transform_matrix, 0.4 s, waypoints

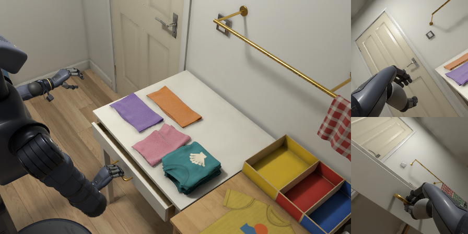R 425 -37 720, 90 0 -44, 44 1 90, 0, tips 16 44 123, 24 52 124, 4 48 124, -12 53 121, -27 57 109. L 499 422 910, 77 -3 -64, -64 -3 -77, 38, tips 15 -20 124, 21 -73 125, 4 -74 125, -13 -74 122, -28 -75 109. Base. Camera -108 -979 2095, 49 53 -69, 77 -63 6
right matrix: -0.001 0.443 0.896 0.425 1.000 0.011 -0.004 -0.037 -0.012 0.896 -0.443 0.720; gripper: 0.000; thumb: 0.016 0.044 0.123; index: 0.024 0.052 0.124; middle: 0.004 0.048 0.124; ring: -0.012 0.053 0.121; little: -0.027 0.057 0.109
left matrix: -0.001 -0.639 0.769 0.499 -0.999 -0.031 -0.027 0.422 0.041 -0.768 -0.639 0.910; gripper: 0.038; thumb: 0.015 -0.020 0.124; index: 0.021 -0.073 0.125; middle: 0.004 -0.074 0.125; ring: -0.013 -0.074 0.122; little: -0.028 -0.075 0.109
base: 0.000 0.000 0.000

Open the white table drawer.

right matrix: -0.002 0.442 0.897 0.286 1.000 0.003 0.001 -0.035 -0.002 0.897 -0.442 0.722; thumb: 0.020 0.078 0.104; index: 0.019 0.035 0.116; middle: 0.005 0.041 0.120; ring: -0.012 0.051 0.120; little: -0.027 0.054 0.109
left matrix: -0.001 -0.639 0.769 0.498 -0.999 -0.030 -0.027 0.421 0.040 -0.769 -0.638 0.910; little: -0.027 -0.076 0.110
